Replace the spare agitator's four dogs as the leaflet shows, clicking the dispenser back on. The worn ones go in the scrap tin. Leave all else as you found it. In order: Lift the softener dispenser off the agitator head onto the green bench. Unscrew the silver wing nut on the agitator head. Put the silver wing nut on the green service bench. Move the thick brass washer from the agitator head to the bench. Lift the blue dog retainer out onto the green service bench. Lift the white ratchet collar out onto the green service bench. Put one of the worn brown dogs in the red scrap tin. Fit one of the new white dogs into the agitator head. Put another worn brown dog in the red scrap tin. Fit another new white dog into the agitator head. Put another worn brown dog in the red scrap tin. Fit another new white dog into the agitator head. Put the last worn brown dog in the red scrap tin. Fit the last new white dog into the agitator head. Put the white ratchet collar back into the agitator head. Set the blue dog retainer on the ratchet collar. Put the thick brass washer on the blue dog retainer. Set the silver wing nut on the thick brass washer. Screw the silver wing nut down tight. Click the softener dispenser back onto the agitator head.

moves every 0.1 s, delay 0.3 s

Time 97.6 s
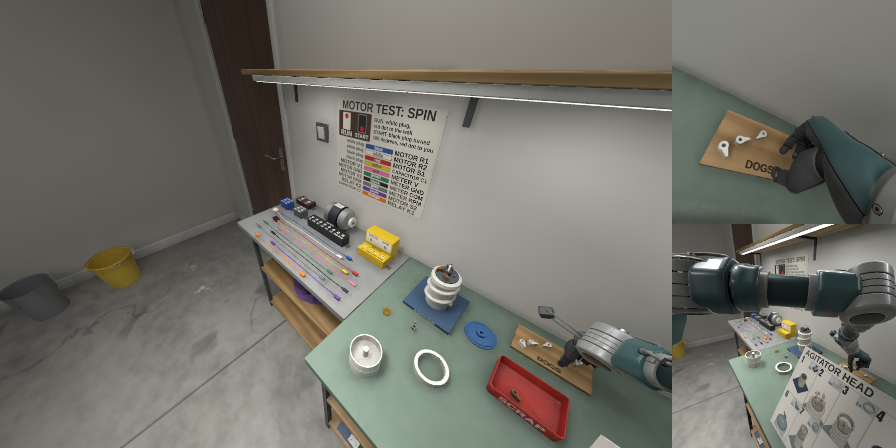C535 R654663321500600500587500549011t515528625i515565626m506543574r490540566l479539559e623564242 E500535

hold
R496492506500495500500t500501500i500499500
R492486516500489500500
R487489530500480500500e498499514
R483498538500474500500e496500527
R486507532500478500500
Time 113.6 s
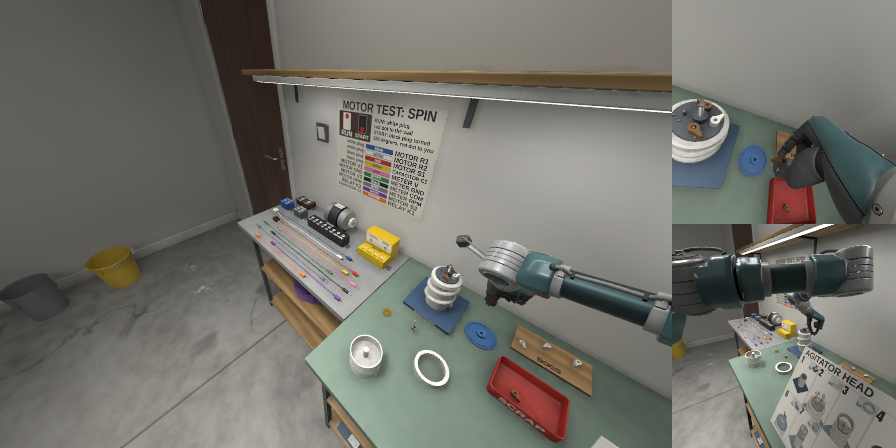C535 R604629340500600501594500535001t515535624i516558625m506545565r490541558l478541553e618555260 E500535

R519531461500532500500
R519531461500532500500
R516531464500529500500
R514531469499525500500
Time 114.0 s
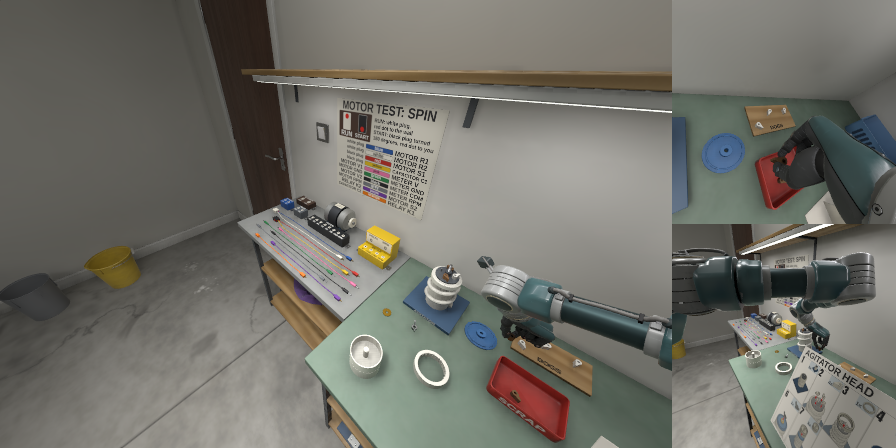C535 R612642324500600501599500490001t515535624i516558625m506545565r490541558l478541553e619559258 E500535

R508528481499516500500e498505506
R503523492500507500500e497502509
R499512499e497502508
R499503499
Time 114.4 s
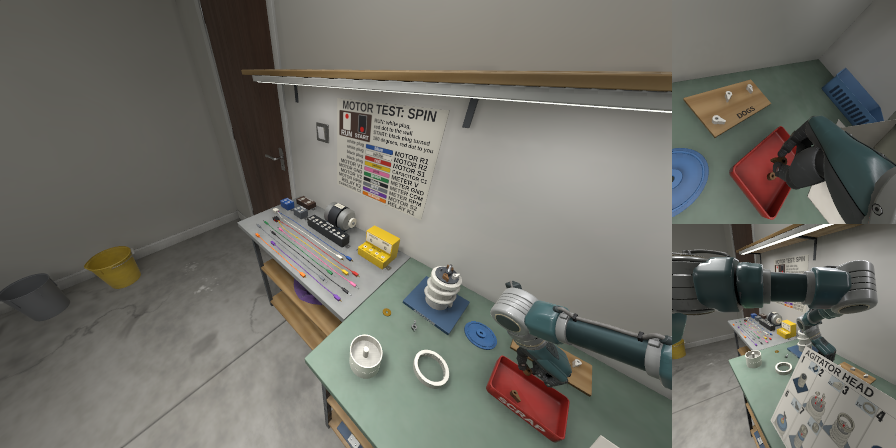C535 R619657310500600500587500451001t515535624i516558625m506545565r490541558l478541553e619563257 E500535

hold
hold
hold
hold
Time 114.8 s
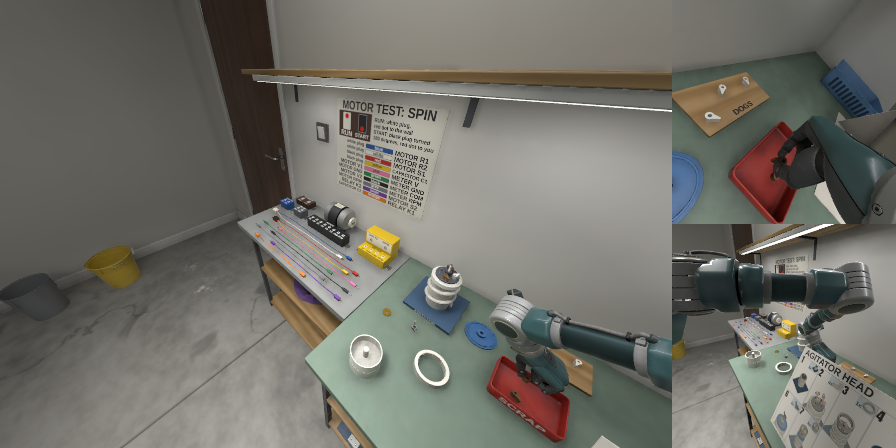C535 R619660309500600500586500449001t515535624i516558625m506545565r490541558l478541553e619564259 E500535

hold
R498509499
R498520498e497513505
R498526498e496515507
R499525498e495513509
R499519499e495508510
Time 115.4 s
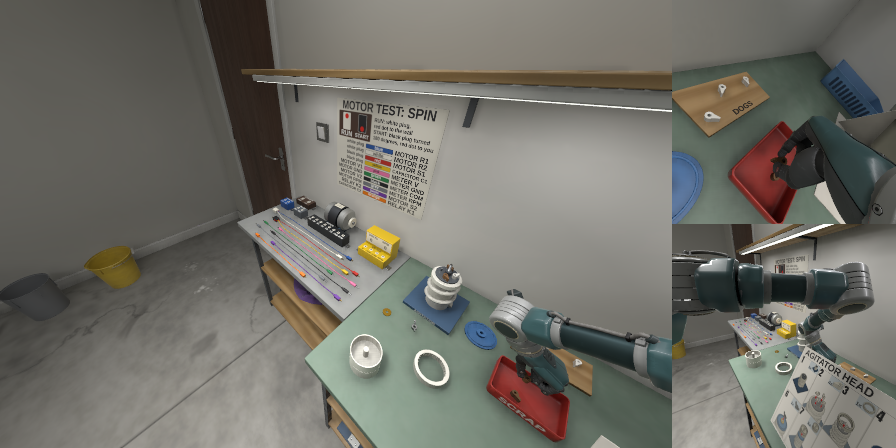C535 R619662309500600500586500450001t515535624i516558625m506545565r490541558l478541553e618566260 E500535

R499512499
R499505499
R499501499
hold
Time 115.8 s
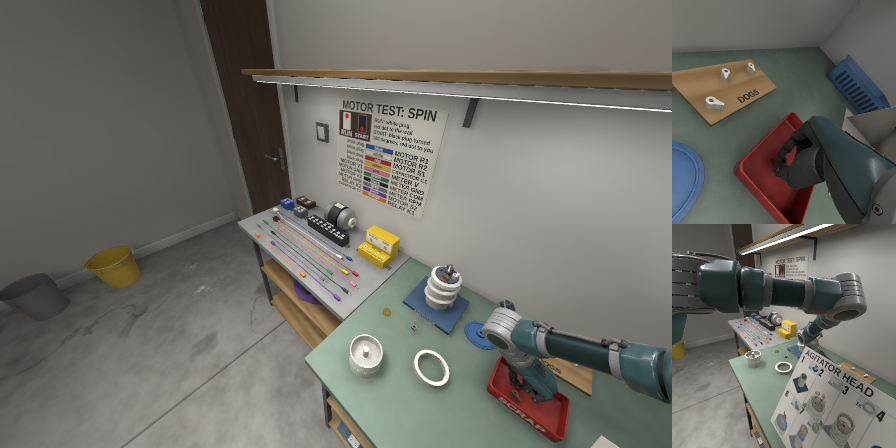C535 R619672309500600500586500449001t515535624i516558625m506545565r490541558l478541553e617569263 E500535

hold
R499500499t500503499i500497499
R499499499t500501500i500501500
Rt500499500
Rt500498500i500502500
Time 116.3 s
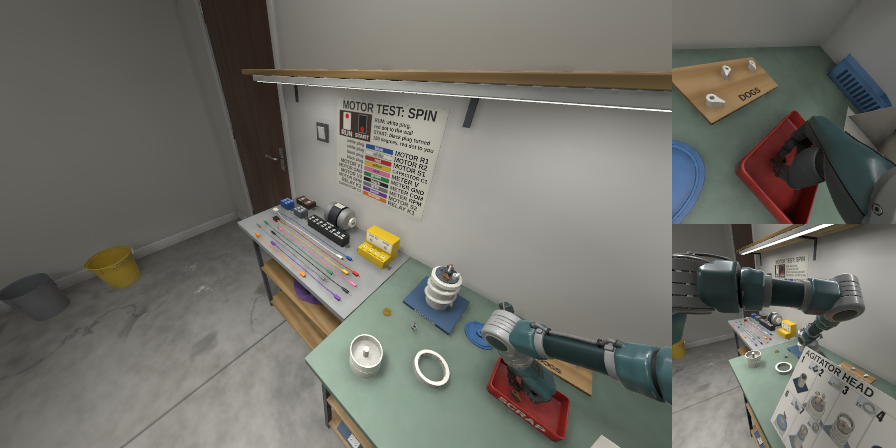C535 R619672309500600500586500449001t515535624i516557625m506545565r490541558l478541553e617570264 E500535

Rt500498500i500502500
Rt500497500i499503500
Rt500496500i499505500
hold
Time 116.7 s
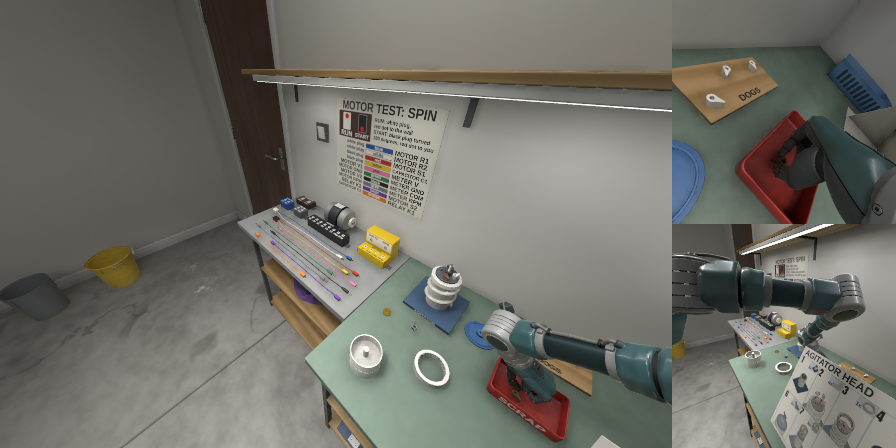C535 R619672309500600500586500449004t515533624i516559625m507545565r490541558l478541553e617569263 E500535

hold
Ri500501500
R499497499t500498500i500503500m500500502r500500502l500499501
R499489499t500495500i500506500m500498504r500498503l501498503
